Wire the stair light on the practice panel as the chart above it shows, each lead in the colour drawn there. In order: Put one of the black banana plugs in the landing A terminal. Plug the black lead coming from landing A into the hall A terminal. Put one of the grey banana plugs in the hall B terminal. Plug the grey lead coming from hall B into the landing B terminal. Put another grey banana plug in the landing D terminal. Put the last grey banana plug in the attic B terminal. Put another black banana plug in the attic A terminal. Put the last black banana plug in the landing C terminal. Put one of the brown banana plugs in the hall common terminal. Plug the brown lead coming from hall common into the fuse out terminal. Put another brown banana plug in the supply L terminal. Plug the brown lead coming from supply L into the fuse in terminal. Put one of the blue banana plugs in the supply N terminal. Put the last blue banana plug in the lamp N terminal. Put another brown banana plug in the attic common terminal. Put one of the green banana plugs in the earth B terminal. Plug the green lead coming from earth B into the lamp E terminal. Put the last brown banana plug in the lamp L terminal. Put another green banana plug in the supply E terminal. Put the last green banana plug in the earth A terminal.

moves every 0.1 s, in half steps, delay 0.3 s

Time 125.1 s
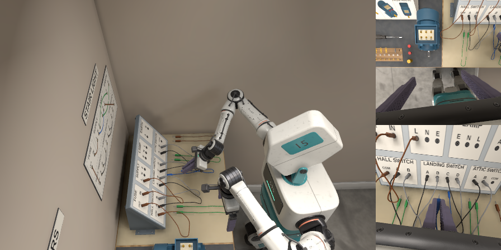C550 R485864481444583502503500600010e551798548 L532803392500600500482500598128e574749331

R429438482499492472500e448458437
R412462492499492476500e448474433
R404496491499494482500e446490427
R403524483500496490500
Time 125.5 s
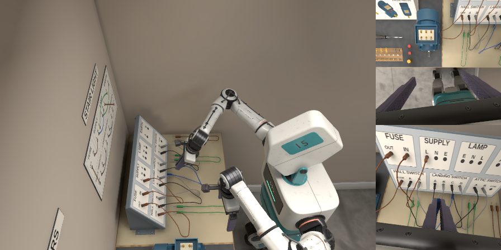C550 R477846475460592501502500600010e542790539 L532803392500600500482500598128e574750331

R413538480
R430538486502500502500
R446532494
R462524499
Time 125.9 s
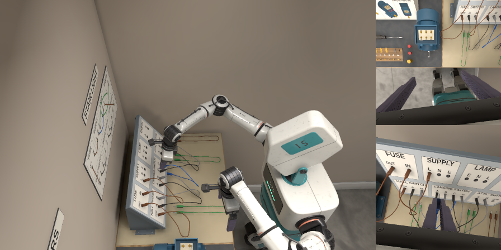C550 R458843471476597498496501600010e530787522 L532802392500600500482500598128e574750331

R478514501
hold
hold
hold
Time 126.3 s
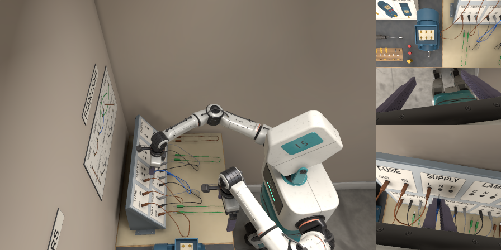C550 R446850469475597499496500600010e524790512 L532803392500600500482500598128e574750331

hold
R496502502
R494504504
R488508502
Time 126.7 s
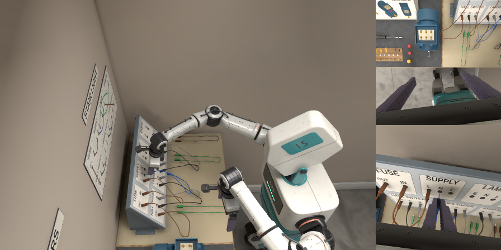C550 R445850469475597499496500600010e524791512 L532803392500600500482500598128e574750331

R484512498
R482512497
R478514501
R474516501498500504500
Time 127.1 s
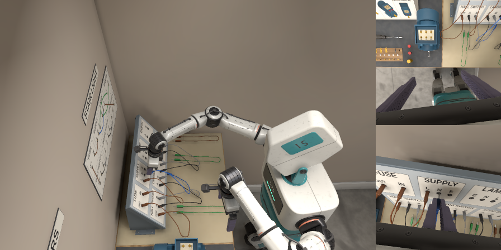C550 R443851469475597499496500600010e523791511 L532803392500600500482500598128e574750331

R472516501498500508500
R476514501
hold
hold
